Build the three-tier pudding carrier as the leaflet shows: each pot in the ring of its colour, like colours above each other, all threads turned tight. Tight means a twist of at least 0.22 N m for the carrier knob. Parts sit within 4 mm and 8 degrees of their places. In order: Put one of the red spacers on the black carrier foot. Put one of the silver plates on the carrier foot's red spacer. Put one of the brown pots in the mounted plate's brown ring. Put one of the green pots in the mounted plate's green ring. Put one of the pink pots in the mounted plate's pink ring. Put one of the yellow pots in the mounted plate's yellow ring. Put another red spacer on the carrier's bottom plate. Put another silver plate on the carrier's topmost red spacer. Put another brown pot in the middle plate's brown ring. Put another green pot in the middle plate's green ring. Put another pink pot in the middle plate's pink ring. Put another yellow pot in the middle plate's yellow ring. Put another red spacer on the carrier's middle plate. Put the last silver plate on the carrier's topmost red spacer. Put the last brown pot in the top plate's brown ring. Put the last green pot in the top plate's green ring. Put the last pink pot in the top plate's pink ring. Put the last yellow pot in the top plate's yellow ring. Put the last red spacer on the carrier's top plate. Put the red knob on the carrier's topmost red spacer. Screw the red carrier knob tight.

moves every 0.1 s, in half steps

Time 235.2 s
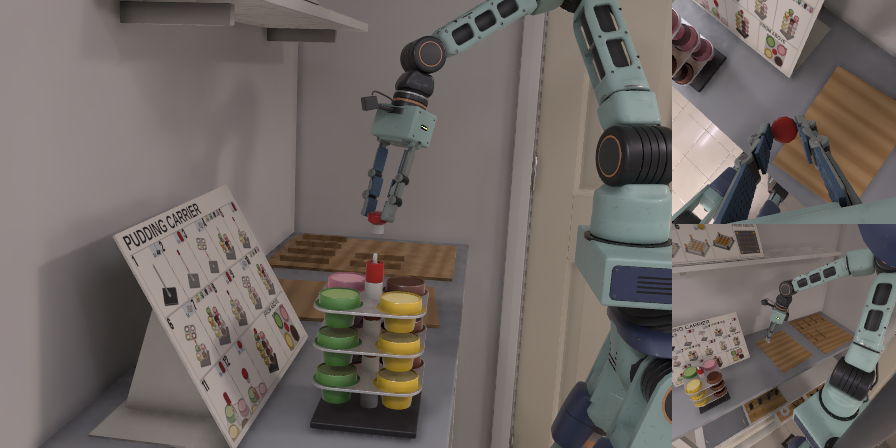C512 R522566589476594476428500569036e614462634

R493480391500468500500
R491480392498468500500
R491480392498468500500
R491480394498468500500
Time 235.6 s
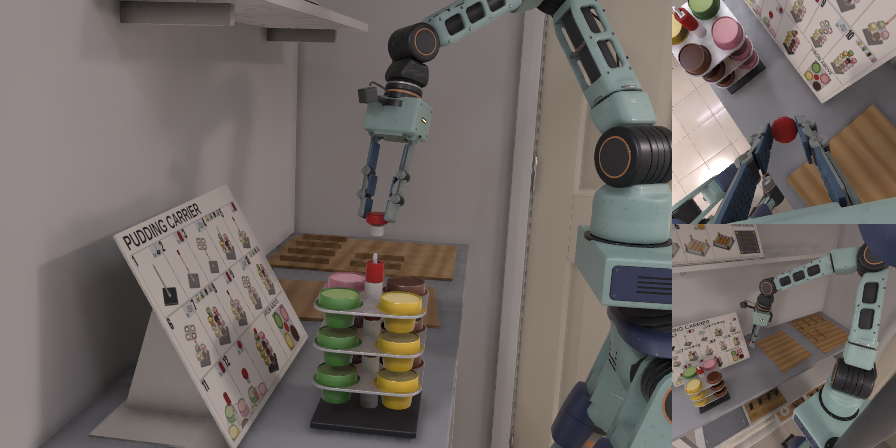C512 R520561565483594471413500549036e603464630

R493480391498468500500
R493480391498468500500
R491478392498468500500e431524469
R491478392498468500500e430528463
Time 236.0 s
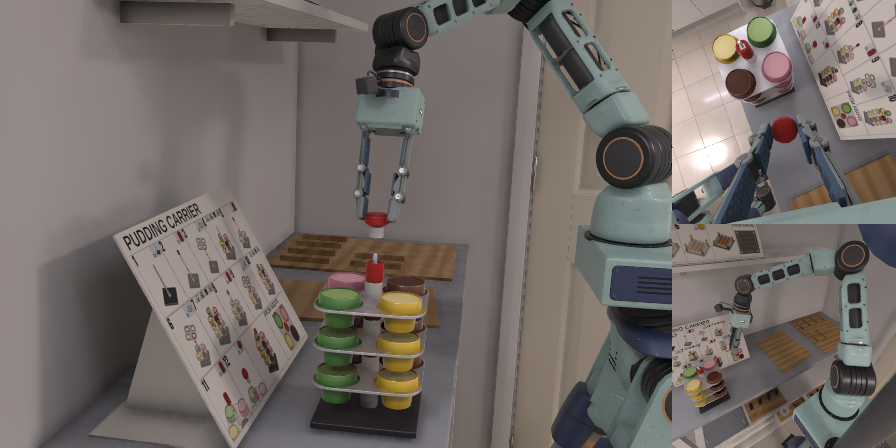C512 R518557541492594467403501526036e588468623

R491478392500468500500e430528453
R493480393500470502500e432530446
R493480393498470502500e437532439
R495480399498470500500
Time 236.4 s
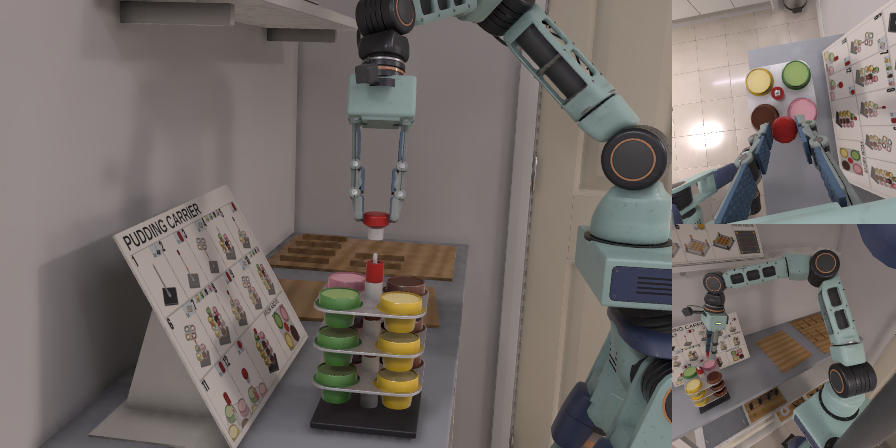C512 R517553517500594467400501502036e573475611

R493484412498474500500
R496488436498482500500
R498492458498488500500
R499494482498494502500
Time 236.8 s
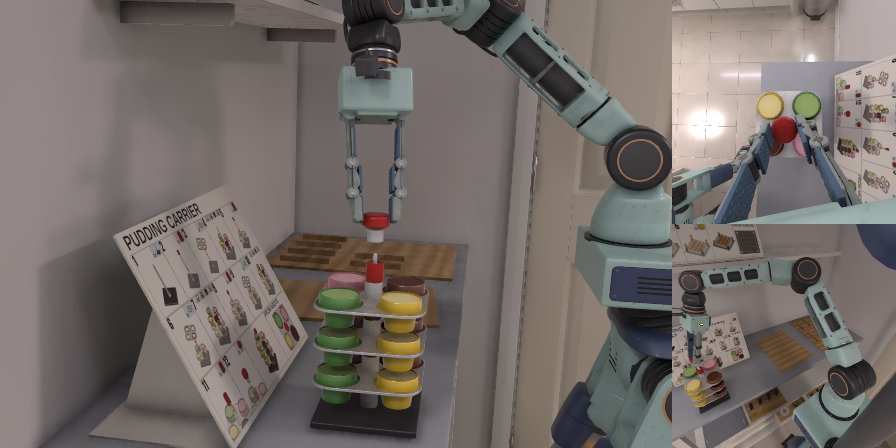C512 R516551504504594467401501489036e565480599

hold
hold
R500500500
hold
R502504498
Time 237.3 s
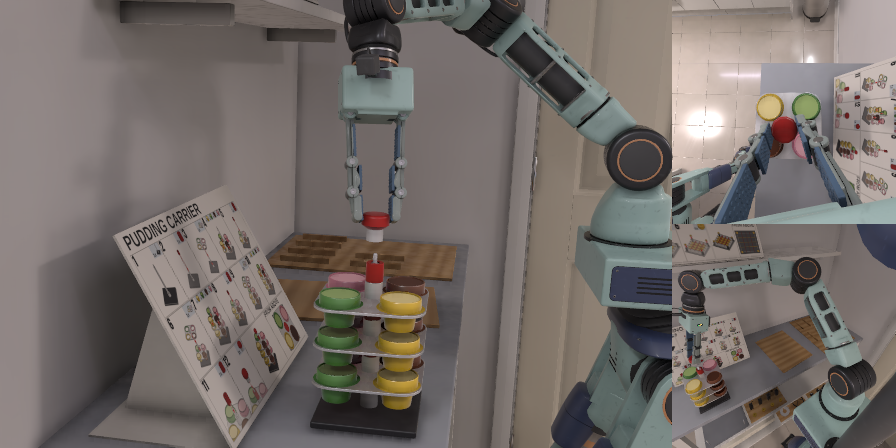C512 R516550504504594466401500489036e565480599

R502508498
R502512498
R502512498
R502510498
